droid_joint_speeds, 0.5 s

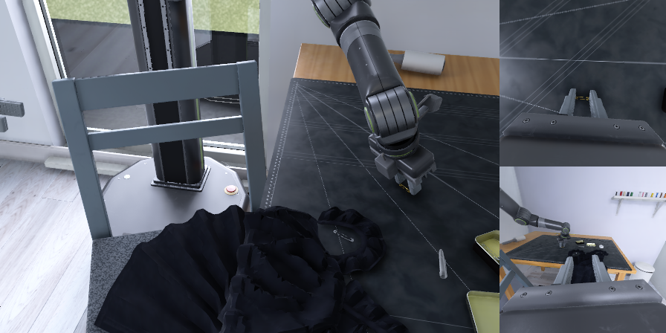R joints 41 0 53 89 -86 85, 603 41 253, -9 99 -8, 99 10 14, 36. L joints 10 43 62 20 -90 -63, 361 637 18, -29 33 -90, 74 67 0, 26. Torso joints 758. Camera 1072 468 607, -76 -14 -64, -18 98 0

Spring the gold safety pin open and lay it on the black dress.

[0.00, 0.00, 0.00, 0.00, 0.00, 0.00, 0.67, -0.04, 0.08, 0.28, 0.09, -0.23, 0.07, 0.85, 0.000]
